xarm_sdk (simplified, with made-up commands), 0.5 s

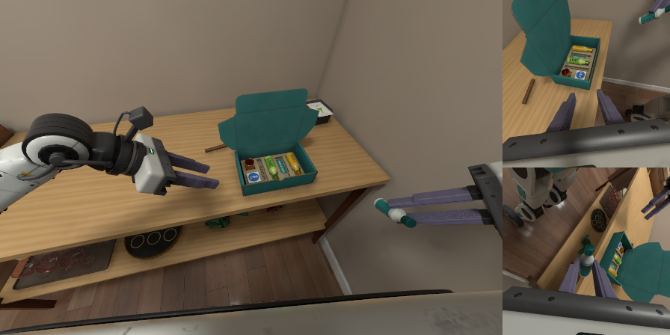R 289 -348 157, 29 61 -74, 64 45 62, 29. L 416 87 161, 29 -61 -74, -88 -47 5, 49. Base. Head -4 50. Camera 146 -6 508, 64 -5 -76, -7 -100 0
right.set_servo_cartesian([289.0, -348.5, 157.4, 140.1, -15.1, 137.2])
right.set_gripper_position(191)
left.set_servo_cartesian([415.6, 86.7, 161.2, 176.4, -42.2, -59.6])
left.set_gripper_position(328)
base.move(0.0, 0.0, 0.0)
head.move(-4.1, 50.0)

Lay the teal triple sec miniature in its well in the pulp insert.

right.set_servo_cartesian([389.0, -260.4, 133.3, 134.0, 5.3, 158.4])
right.set_gripper_position(152)
left.set_servo_cartesian([416.3, 86.7, 160.7, 176.3, -42.1, -59.6])
base.move(-0.1, 0.0, 0.0)
